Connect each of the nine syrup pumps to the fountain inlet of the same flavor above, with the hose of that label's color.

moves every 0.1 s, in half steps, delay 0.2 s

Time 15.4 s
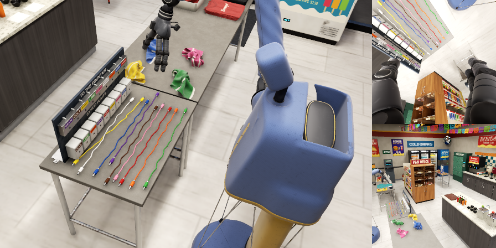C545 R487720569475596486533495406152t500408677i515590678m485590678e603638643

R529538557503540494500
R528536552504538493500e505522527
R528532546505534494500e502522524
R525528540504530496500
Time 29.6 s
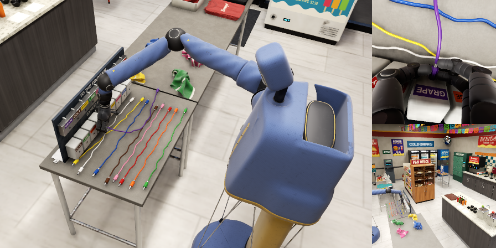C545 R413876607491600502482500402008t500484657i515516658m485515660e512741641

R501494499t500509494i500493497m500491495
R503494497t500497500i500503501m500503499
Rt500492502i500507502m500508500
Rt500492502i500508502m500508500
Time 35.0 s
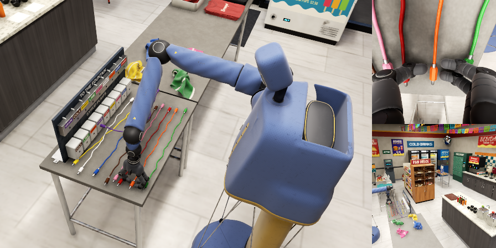C545 R464889518497600494594500465025t500476658i515523659m485523660e494739608

R500500497500500500500t500503500i500496501m500495500
Rt500503500i500496501m500495500
Rt500498500i500496501m500501500
Ri500496501m500501500
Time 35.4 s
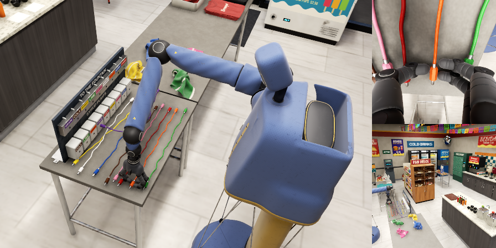C545 R464889518498600494594500465015t500480658i515518659m485517660e493739607

Ri500496501
R500500500i500496501
Rt500501500i500501501m500499500
Rt500510495i500495497m500492496
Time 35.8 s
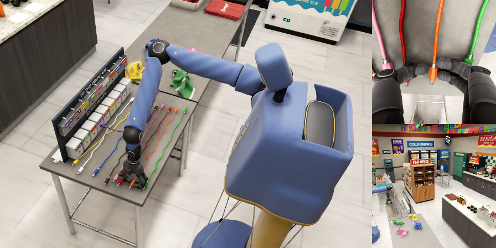C545 R464889518498600494594500465014t500479658i515513659m485518660e493739607

Rt500519489i500488493m500485492
Rt500525484i500482489m500480488
Rt500523486i500482490m500480489
hold
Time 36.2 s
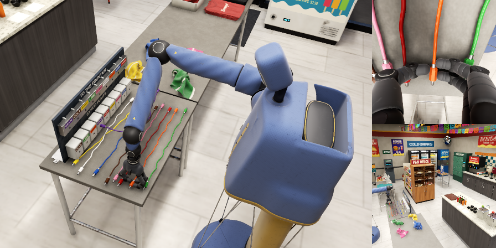C545 R464889518498600494594500465009t500482657i515512658m485516659e493739607

Rt500522486i500481490
hold
R501496501m500479489
R505482513503500500500
R507466531504500498500
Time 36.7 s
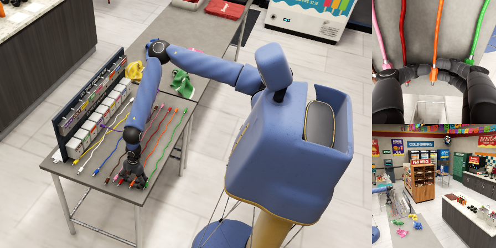C545 R464889518498600494594500465008t500483657i515512658m485516659e494739608

R504446551506504497500t500523485i500480489m500479488
R495436564508508497500
R465440569508518497500e518456525
R434452564506530497500e515472522
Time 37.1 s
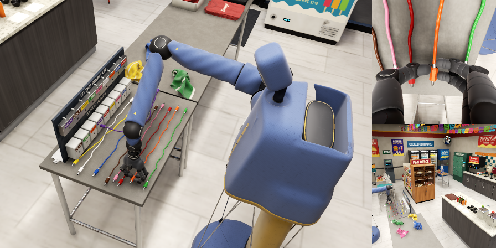C545 R465881527498600497593500463008t500483657i515512659m485516660e497731614

R411464559503540497500e510490518
R401472558500548500500e506500511
R404478564501558501500
R414478570500564503500
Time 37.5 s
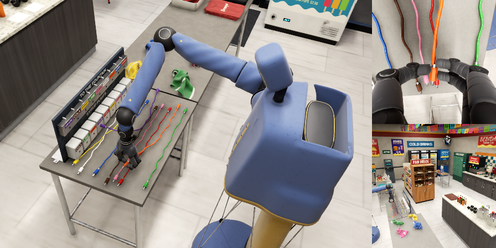C545 R450871541500600500581500442008t500483657i515512659m485516660e500727618

R433482574499568504500
R451486578500572506500
R472492576499572507500e525526549
R485494574499572507500e528520549
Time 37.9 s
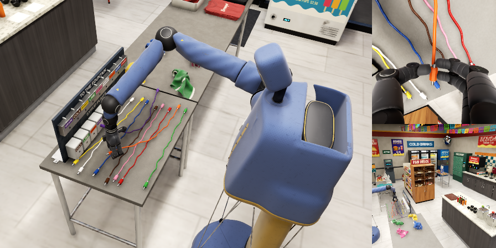C545 R432868557499600499544500410008t500483657i515512659m485516660e503731626

R494496571500570506500
R495500567502566507500
R485510560503554506500
R472522550502540504500
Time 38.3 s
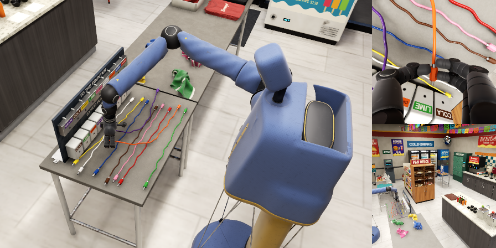C545 R428867574495600500492500400008t500483657i515512659m485516660e510735637

R453534538500522503500
R444540530501508501500e476536470
R448530520e473522464
R462510511501500501500
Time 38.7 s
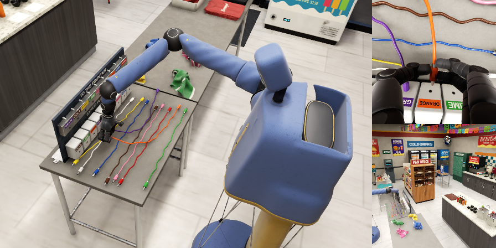C545 R420874584493600502467500406008t500483657i515512659m485516660e508742635

R480500506
hold
hold
hold
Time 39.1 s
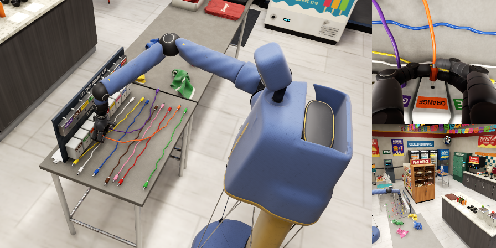C545 R413877587493600503467500406008t500483657i515512659m485516660e506743632

hold
hold
hold
R501496496
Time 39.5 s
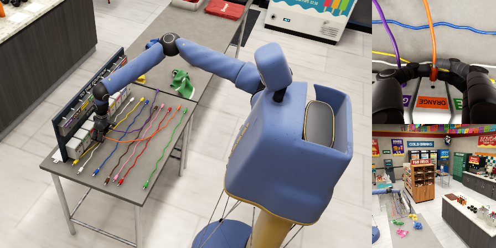C545 R413877587493600503467500406008t500483657i515512659m485516660e506743632

hold
hold
hold
R497496497499502499500
R493496499
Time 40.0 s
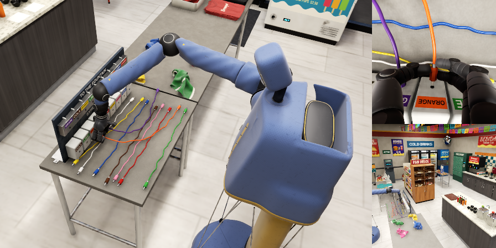C545 R413877587493600503467500406008t500483657i515512659m485516660e506743632

R492498500
R493498502
R493496502
R496496502
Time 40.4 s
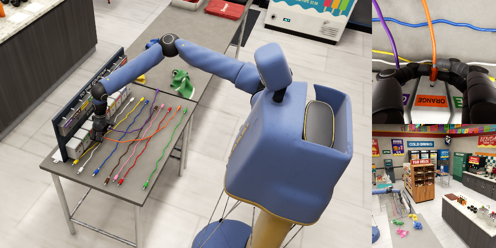C545 R412877587493600502466500406008t500483657i515512659m485516660e505744631

R497496500
hold
hold
hold
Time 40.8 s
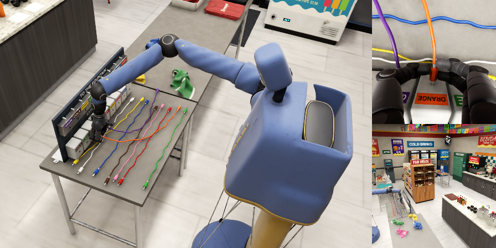C545 R411877588493600502466500406008t500483657i515512659m485516660e505744630

hold
hold
R503496500
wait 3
R499496499
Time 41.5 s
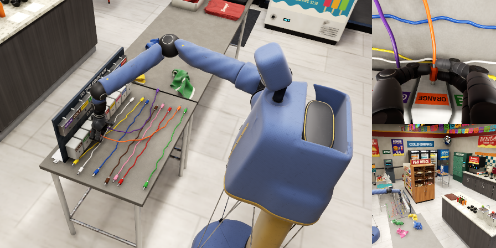C545 R411877588493600502466500406008t500483657i515512659m485516660e505744630

R494494500
R493496502
R493496502
hold
hold
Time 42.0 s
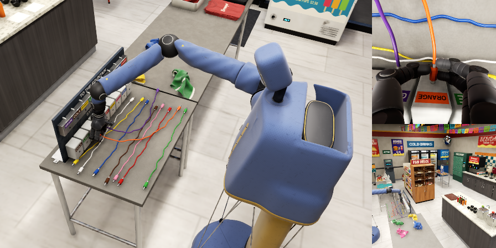C545 R410877588493600502466500406008t500483657i515512659m485516660e504744630

R497496500
hold
hold
R496496502
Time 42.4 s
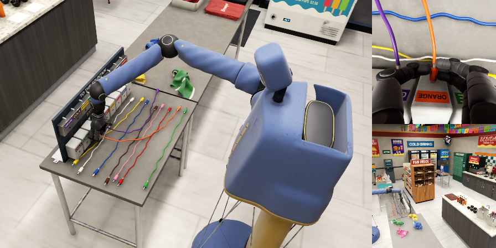C545 R409877588493600502466500406008t500483657i515512659m485516660e504744629

R490496502501502501500
R486496503
R483494506502500504500
R480494506
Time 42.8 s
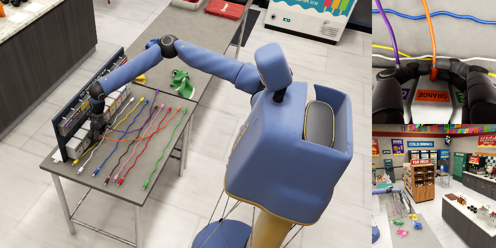C545 R408877589493600503466500406008t500483657i515512659m485516660e504745629

R478494509
hold
hold
R493496502
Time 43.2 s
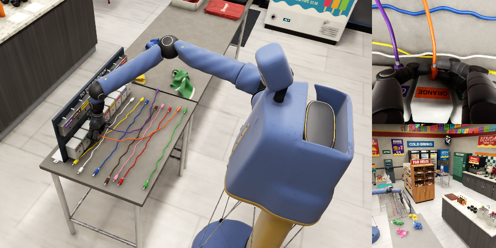C545 R407876589492600503466500406008t500483657i515512659m485516660e504745628

R501496499t500517490i500487493m500485491
R501496499t500504497i500500498m500497496
R501496499t500494501i500509501m500505499
R501496499501500501500t500493501i500511501m500506499
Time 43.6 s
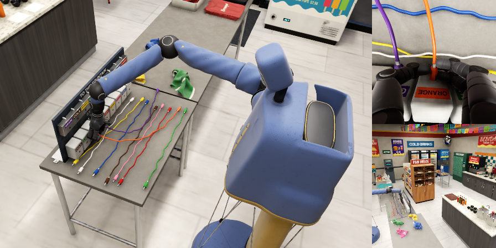C545 R407876589491600503466500406009t500483657i515512659m485516661e504745629

Rt500493502i500511502m500506500
Ri500505501
Rt500499500i500501500m500501500
Ri500499500
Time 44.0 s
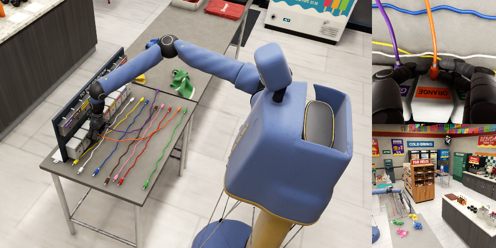C545 R407876589491600504466500406025t500476659i515523660m485523660e504744629

Rt500501500m500499500
R507486496499500499500
R515468492497500492500
R528450482497498489500e497474494
R540444466495492487500m500501500e497464492
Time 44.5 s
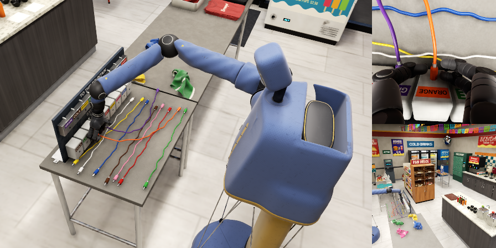C545 R408874589493600502466500406024t500476659i515523660m485523660e504743630

R555454447497482489500
R569472427500470494500
R578484414501458499500
R584492411500448500500
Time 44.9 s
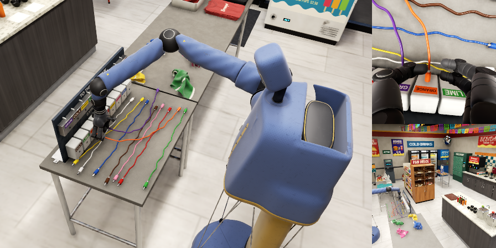C545 R420865579499600500479500402025t500476659i515523660m485523660e506735631

R588496410499444501500e504482504
R589498411499442504500e501482499
R588498413499440504500e498482493
R588500413497440503500e497488492
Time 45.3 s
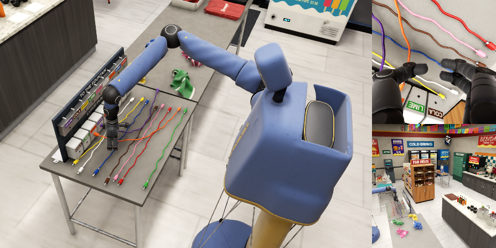C545 R438864560496600500519501402025t500476659i515523660m485523660e507729632

R588500413497440503500e494494489
R589500414497442503500e493494487
R589500414496440502500e490496482
R588498413496440502500e487498476
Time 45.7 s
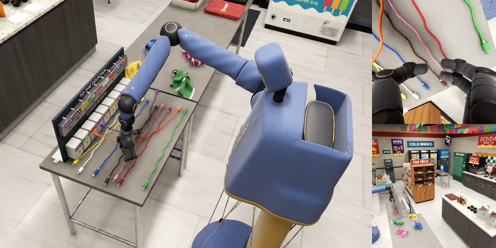C545 R457864542494600497559501419025t500476659i515523660m485523660e506726629

R585498415496442502500e485500475
R580498421496446502500e485502475
R566498436496456499500e487502476
R548500452496468499500e489504479
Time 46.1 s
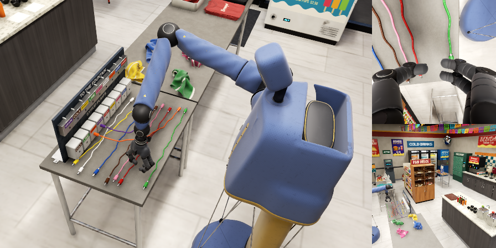C545 R475864525494599491588501452025t500476659i515523660m485524660e502725623

R527498471497482500500e496504493
R511498488
hold
hold
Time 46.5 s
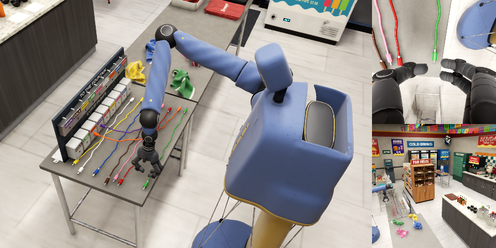C545 R482864518495599489594501466025t500476659i515523660m485524660e501725620

hold
R501498496
hold
R501500496
hold
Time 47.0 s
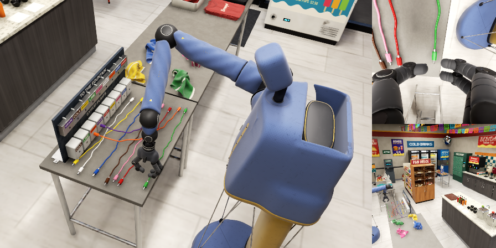C545 R482864518496599489594500466025t500476659i515523660m485524660e501725620

hold
hold
R503522497501498499500
R501548496504500498500
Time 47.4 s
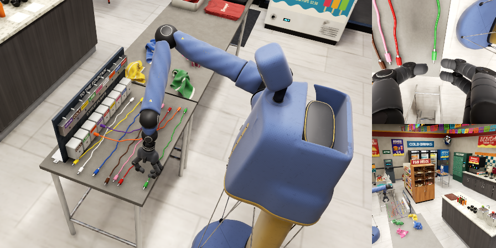C545 R482864518496599489594500466025t500476659i515523660m485524660e501725620

R500570497507500498500
R500580497507500498500e479556469
R501574499504500498500e485554478
R501558499e491544486
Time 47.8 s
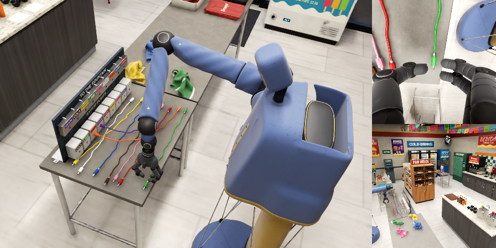C545 R482878517498600492594500466025t500476659i515523660m485524660e497735614

R501538499
R503524497
R501510499501500501500
hold
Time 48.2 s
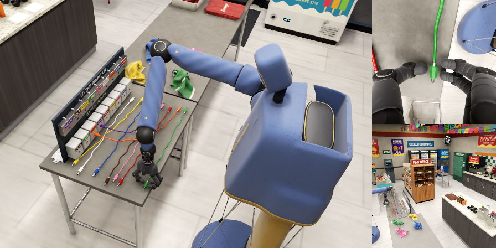C545 R482888517498600493594499466025t500476659i515523660m485524660e495742612

Rt500499500i500501501
hold
Rt500504500i500497501m500496500
Rt500505500i500496501m500495500
hold
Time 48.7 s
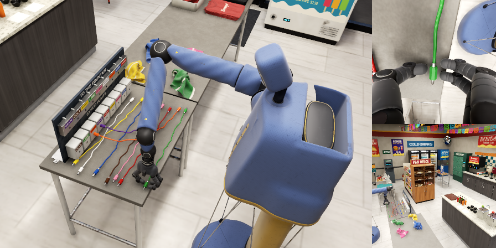C545 R483888517498600494594500466025t500476659i515522659m485523660e495742612

Rt500503500i500496501m500495500
Rt500503500i500496501m500495500
Rt500498500i500496501m500501500
Ri500496501m500501500
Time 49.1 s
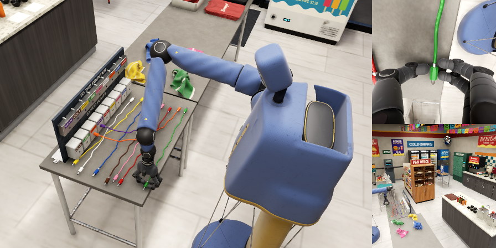C545 R483888517498600494594500466015t500481659i515517659m485518660e495742612

Rt500500499i500501501m500499500
Rt500510495i500495497m500491496
Rt500519489i500488493m500484492
Rt500524485i500482489m500480488
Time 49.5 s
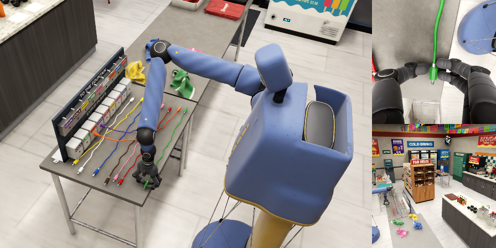C545 R483888517498600494594500466014t500480658i515514659m485518660e495742612

Rt500523485i500482490m500480489
hold
Ri500482490m500479489
hold
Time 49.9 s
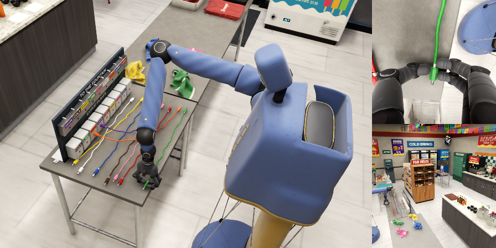C545 R482889517498600494594500466009t500484657i515513658m485516659e495742612

Ri500481490
hold
hold
R500498500
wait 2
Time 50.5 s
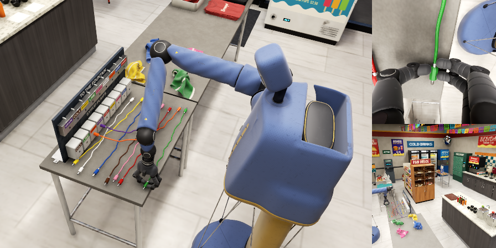C545 R483889517498600494594500466008t500484657i515513659m485516660e495742612

hold
R503478500503500500500
R503452506504500498500
R497428511507502498500t500523484m500478488
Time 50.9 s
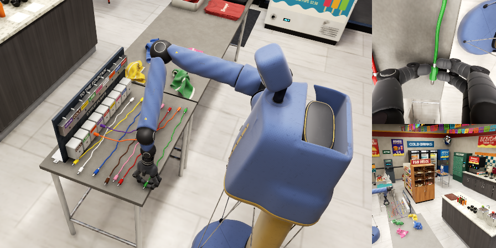C545 R483887518498600494594500466008t500484657i515513659m485516660e495741612

R488418519508506497500e507434501
R460430528507514496500e510444510
R432452540506524497500e512466517
R411476548501530499500e512488519
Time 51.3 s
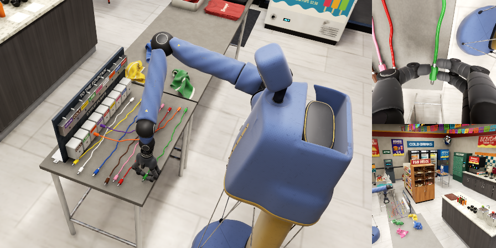C545 R479872523499600499592500462008t500484658i515513659m485516660e497728613

R398486552500532500500
R394490554501536501500
R394490554501540501500
R397492557500546503500e503514511
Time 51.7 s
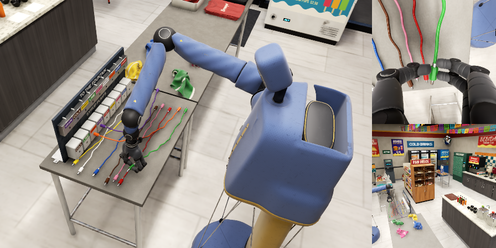C545 R457869534500600500580499441008t500484658i515513659m485516660e499727617

R401492561500554503500
R414494562499562504500
R427496560500568506500
R444494554499572507500
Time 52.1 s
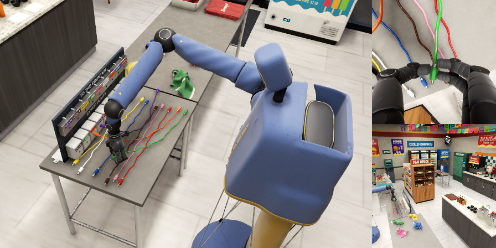C545 R436867547500600499551499414008t500484658i515513659m485516660e500731620

R460494548500572508500e511526524
R470498543500570508500e509524520
R471500539502566507500e506526514
R464510538502552504500e499532501
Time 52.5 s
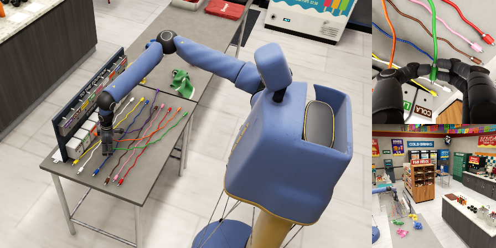C545 R425867558495600500500500400008t500484658i515513659m485516660e502736626

R454522534502538504500e491534489
R444536527502522504500e484538476
R441540524e481538468
R450530518501502501500e481532465
